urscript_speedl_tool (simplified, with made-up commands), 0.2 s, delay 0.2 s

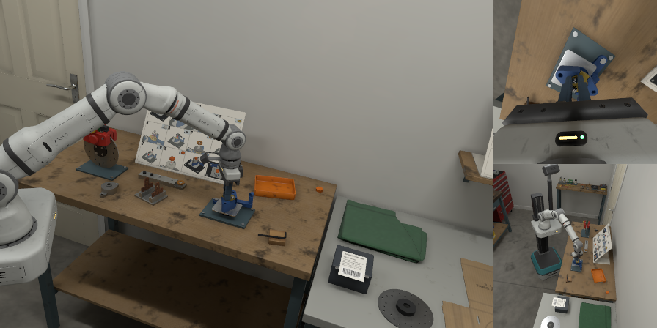R 10 767 1188, 0 100 0, -27 0 96, 10. Base. Camera 852, 5 47 88, 99 -10 0

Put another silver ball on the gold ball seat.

speedl(in_tool([0.000, 0.000, 0.000, 0.00, 0.00, 0.00]), a=5)
rq_move(196)
set_base([0.000, 0.000, 0.00])
